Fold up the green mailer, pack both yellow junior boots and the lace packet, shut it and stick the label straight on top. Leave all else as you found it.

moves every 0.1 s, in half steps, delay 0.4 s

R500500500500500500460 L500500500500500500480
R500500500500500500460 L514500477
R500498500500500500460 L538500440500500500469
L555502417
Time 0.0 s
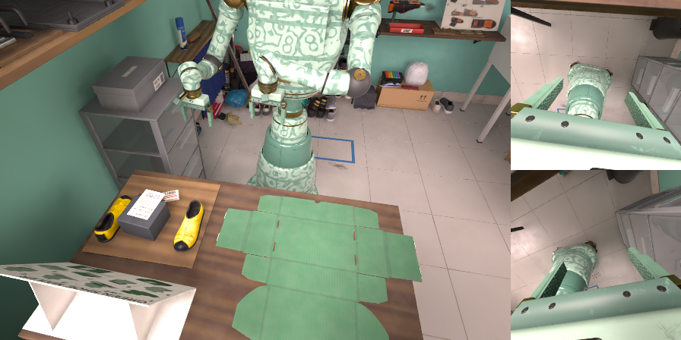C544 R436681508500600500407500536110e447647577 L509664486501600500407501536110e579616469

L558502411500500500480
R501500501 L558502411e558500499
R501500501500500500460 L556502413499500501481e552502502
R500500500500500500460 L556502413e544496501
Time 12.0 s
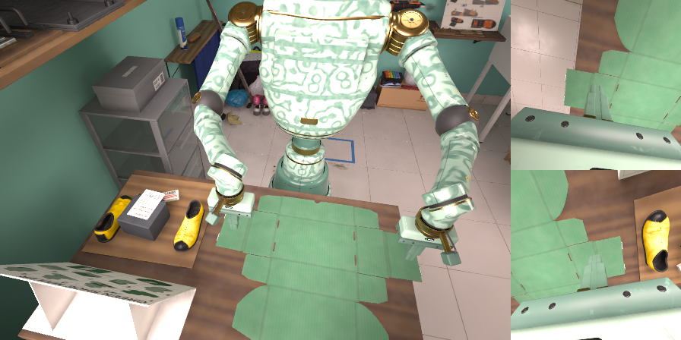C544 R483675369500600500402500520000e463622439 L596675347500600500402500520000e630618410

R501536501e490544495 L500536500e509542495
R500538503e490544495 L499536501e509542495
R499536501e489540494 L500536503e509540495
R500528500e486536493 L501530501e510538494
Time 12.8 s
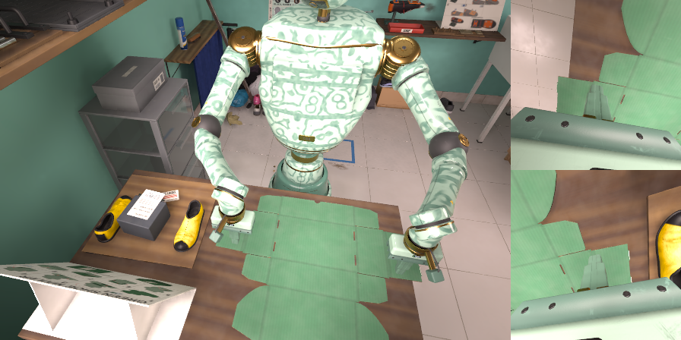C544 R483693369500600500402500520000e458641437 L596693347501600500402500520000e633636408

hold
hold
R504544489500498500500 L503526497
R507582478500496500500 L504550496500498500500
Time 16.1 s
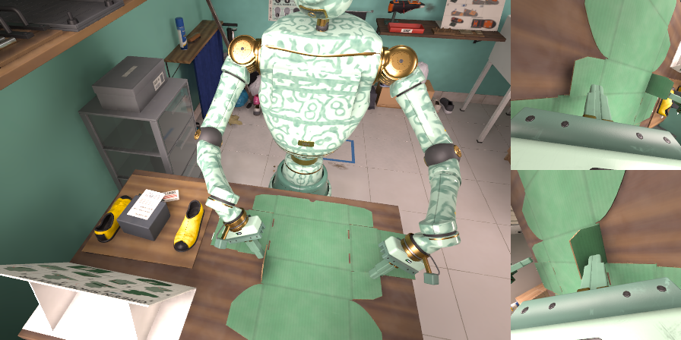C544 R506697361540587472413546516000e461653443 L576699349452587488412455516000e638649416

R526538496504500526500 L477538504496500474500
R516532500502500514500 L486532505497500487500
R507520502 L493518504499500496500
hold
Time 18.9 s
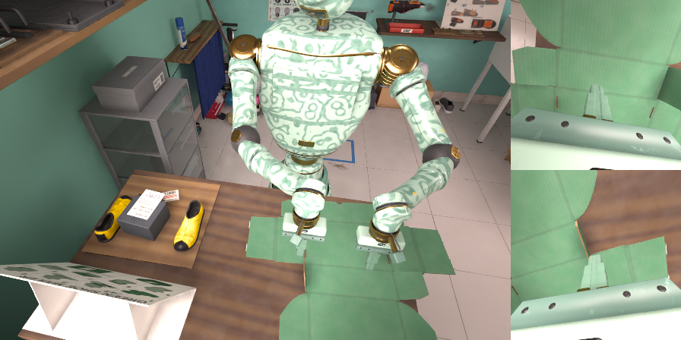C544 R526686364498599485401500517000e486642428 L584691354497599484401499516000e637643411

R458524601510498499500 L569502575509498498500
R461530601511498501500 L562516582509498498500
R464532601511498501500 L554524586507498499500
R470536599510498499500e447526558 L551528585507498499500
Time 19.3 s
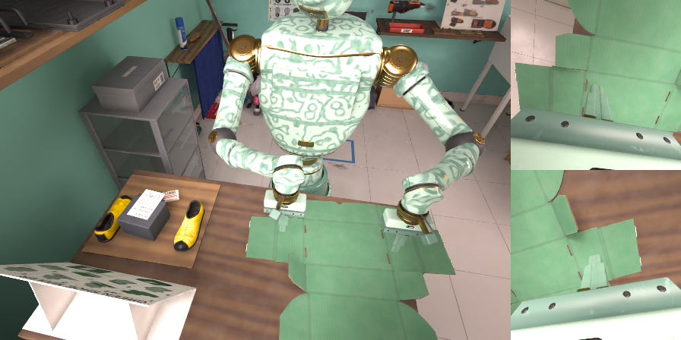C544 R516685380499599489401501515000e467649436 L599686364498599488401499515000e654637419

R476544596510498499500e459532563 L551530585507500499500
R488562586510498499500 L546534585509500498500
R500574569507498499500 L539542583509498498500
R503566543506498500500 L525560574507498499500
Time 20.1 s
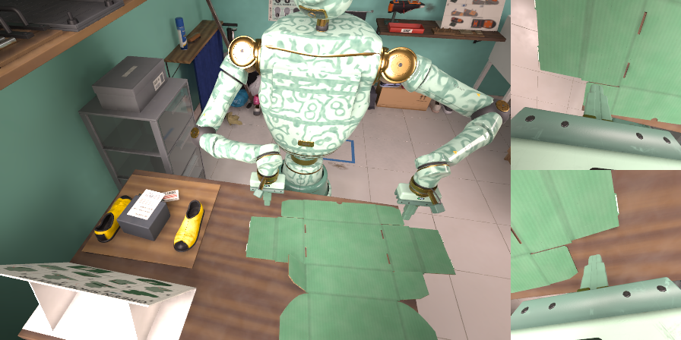C544 R508706416500600500401500512000e451662460 L621700400500600498401500513000e677627443

R511504501 L499520501
R518504500 L493518501
R520502498500500497500 L489518502
R516490497498500483500e496508517 L481518503
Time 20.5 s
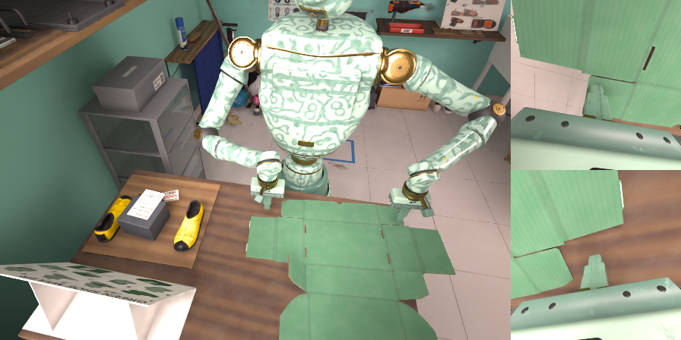C544 R508710417499600500401499512000e453664462 L621710404500600500401500512000e676630444

R509478498498500467500e476508537 L477514504501500504500
R504472499497500452500e463506554 L478504506503500519500
R511472498494500442500 L483490505504500534500
R521474497493500437500 L487480503505500549500
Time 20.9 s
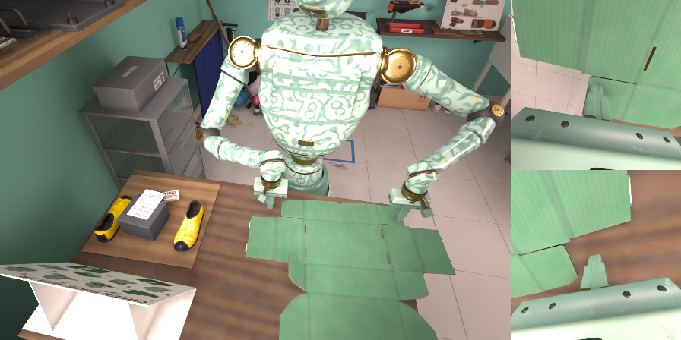C544 R512709417508600499401508512000e454665463 L620710404501600500401501512000e675631444

R527476497494500442500 L487472503505500560500
R531476496494502457500 L480472502505500563500
R536476495496502474500 L475474498505500560500
R544480496499500496500 L469474498503500546500
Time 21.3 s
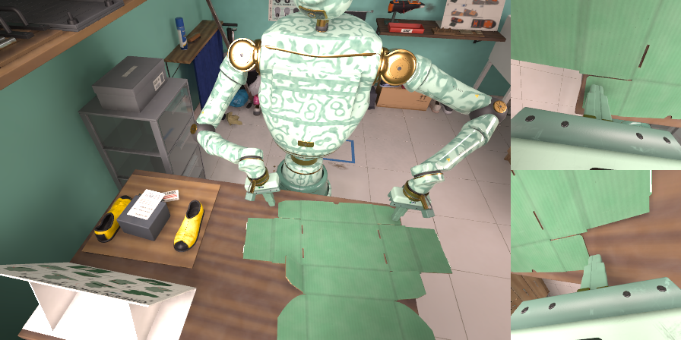C544 R514704416544590495411544511000e447667476 L617709405479598504403479512000e679625447

R548482497503500519500e533504450 L463474501501500528500
R550486496505500539500e545496418 L457478506501500504500
R554492495505500549500e557484396 L451482508500500482500
R556504494505500554500e575476391 L447488509497500463500
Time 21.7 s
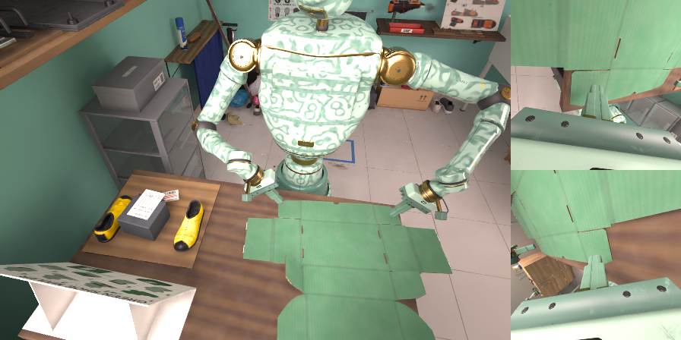C544 R523699415559580493420559510000e449669478 L611702405440580507421439510000e681620450

R553516493505500554500 L447494507495500451500
R546526494504500547500 L446504505495498446500
R537534497503500537500 L445516504495498446500
R526538499503500524500 L452528503493498453500
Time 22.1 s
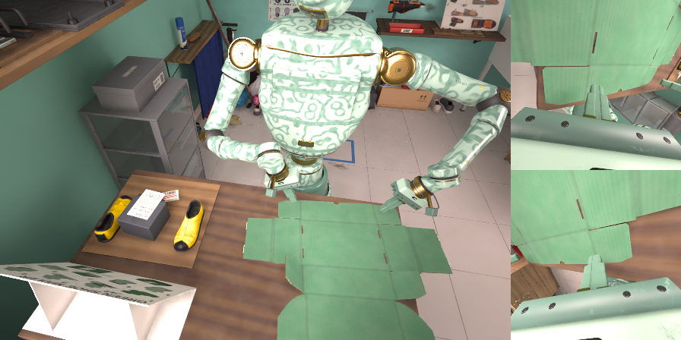C544 R535698414526597497404526512000e462666458 L600699408455589506412454511000e679624447

R516532500501500513500 L462536502495498461500
R506518500 L474538504497500473500
L484532503498500486500
R500500503500500500500 L494520502
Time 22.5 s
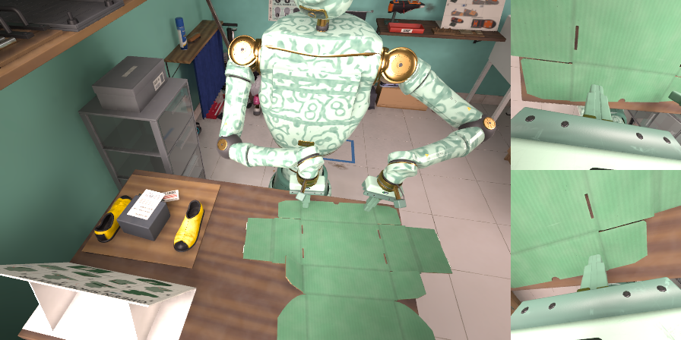C544 R542705412502600500401502512000e478662445 L590703408487599502402487512000e664642434

hold
hold
hold
hold
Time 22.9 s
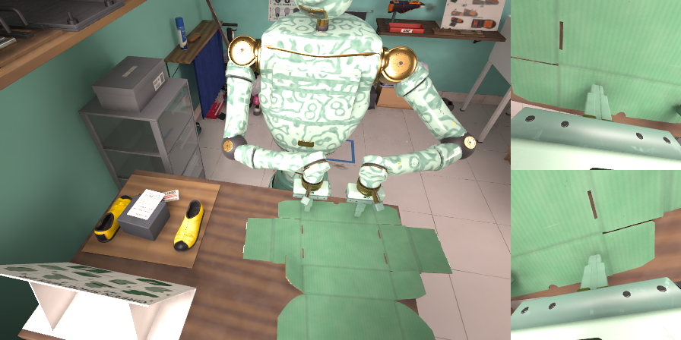C544 R543708413500600500401500512000e480662446 L586710408500600500401500512000e655649429

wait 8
R500496500
R501484499
R501470499500496500500 L499494501
R503462500500480500500 L497468497
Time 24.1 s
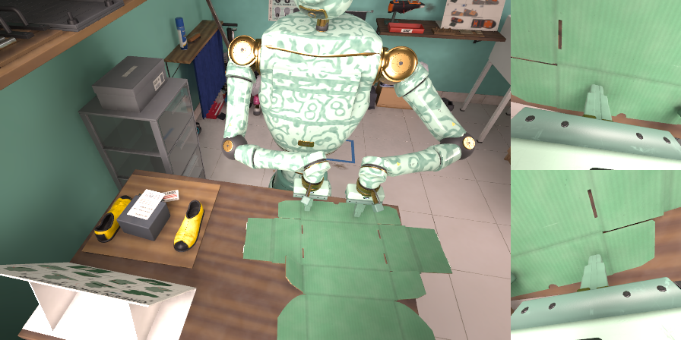C544 R543708413500600500401500512000e480662446 L586710408499600500401500512000e655648429

R501462501500460500510e501486486 L495440491500504500500
R501464501500448500500e501486486 L490428485496520504500
R501464501500442500527e500484484 L483430481491538508500
R500462500500440500500e498482483 L477440467491552511500
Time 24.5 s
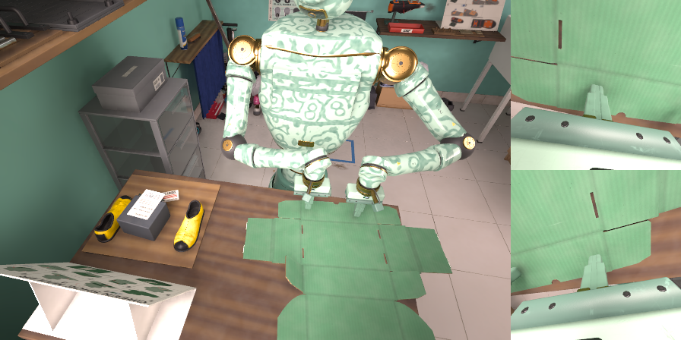C544 R543702412500600500400500506000e479660443 L586707408499600500401499512000e656647428

R496462501500440500518e497482484 L469454456489558512510
R490466501500440500500e486472478 L456474451488558513509
R487468503500442500517e479466476 L445490453488558513509
R481470506501442501500e478476484 L439508461488558513500
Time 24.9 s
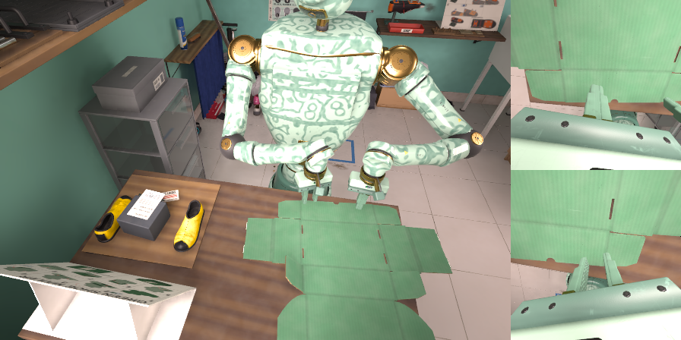C544 R544694413500600500407500463027e479656440 L582692403493600496407495537000e656642424

R476472506501440501517e476480491 L437520471488560516520
R471480507500440500500e466478492 L435524478488560516500
R467490508500442500517e463484498 L433526479486558515510
R467500508500442500500 L433530479486558515500
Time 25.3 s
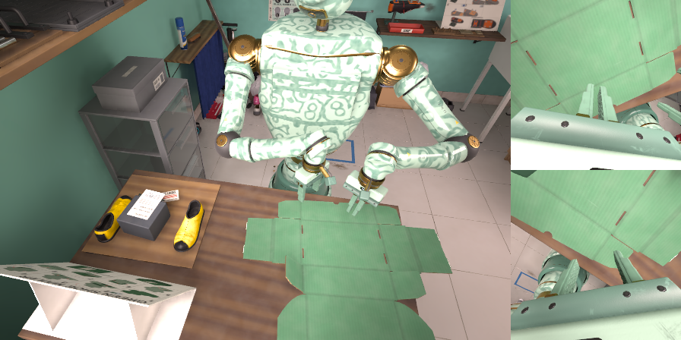C544 R541687413500600500433500426062e475651436 L571690393480598494434491574019e649645421

R470506508500444500500 L435530480488558513510
R481506506501466501500 L437528481486558515500
L442526482488554513500
L464518489492532509500
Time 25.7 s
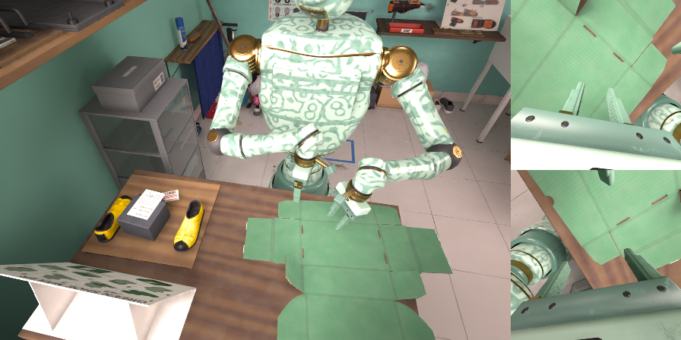C544 R534684415500600499473500404096e467649436 L556695388466594498475493597040e639653420

R500498500500500500500 L489506496496510504500
hold
hold
R488500481505522488500 L531488486505476493490
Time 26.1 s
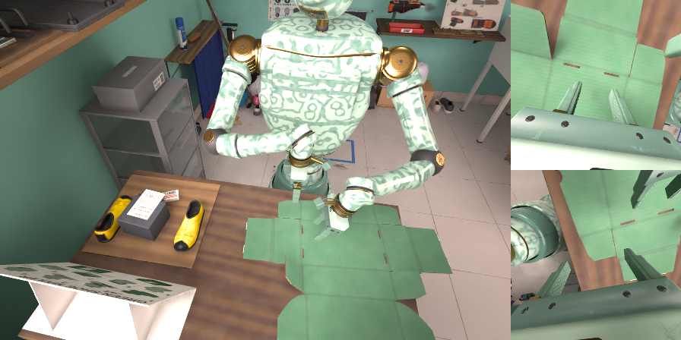C544 R531685415500600500488500401096e466650438 L544701384458591505512500599050e629656418

R481500461510544478488e477526531 L563476471511454488480e536480498
R477500453512552474500 L575474464512446487500e538476498
R477498453510552472487 L573478462512444487490
R477498453510552472500 L571486456511444485500
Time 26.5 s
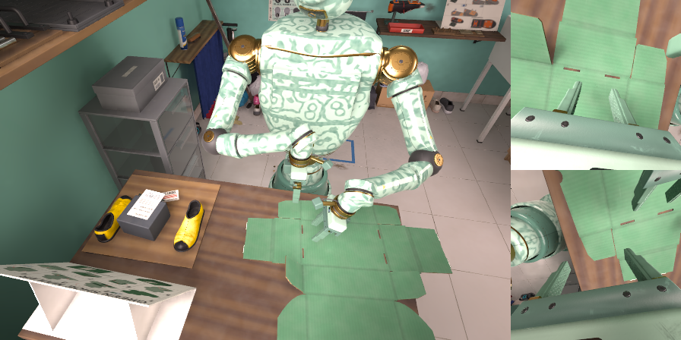C544 R530685412506600502477504403095e464650439 L549699382461592502500498600031e631655418

R477500453512552474486 L570498452511446485490
R477500453510552475500 L568504450511446485500
R477498453509552474487e493520528 L568506450511444485491
R477496453509552474500e497522527 L565506450509444486500
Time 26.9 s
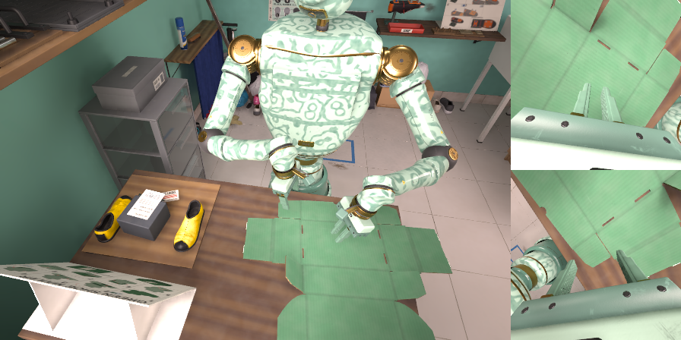C544 R525685402528596504443520420058e460655446 L565695373472596495458492590009e639650417

R479498455510552475487 L564508449509446486500
R480500453510552472500 L564508449511446485500
R479500452510552472500 L563506450512446487500
R480500453510552475500 L562506453509446486500
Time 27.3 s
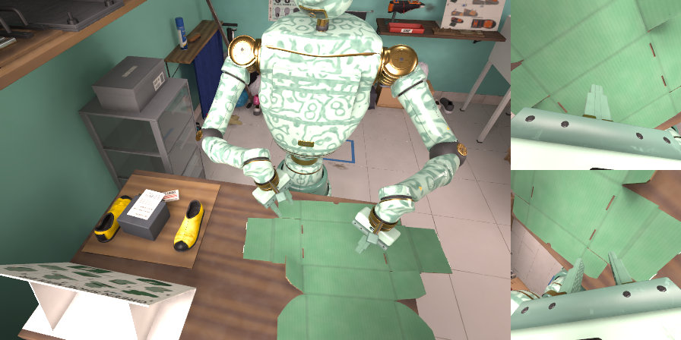C544 R520684393545589498424537446044e458659451 L578697363483598494427492568000e641645415

R487502452510550475500e516520518 L559506456509450486500
R495506451509544476500 L536504471506468492500
R499510450505536482500
R503512452502522490500 L500498500
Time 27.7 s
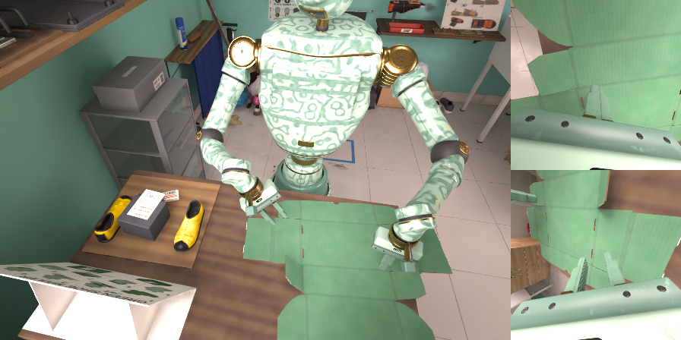C544 R515685381560578482420558486031e458662455 L594699350497600499404498527000e637641410

R506512452
R507512451
R507514451
R513520454
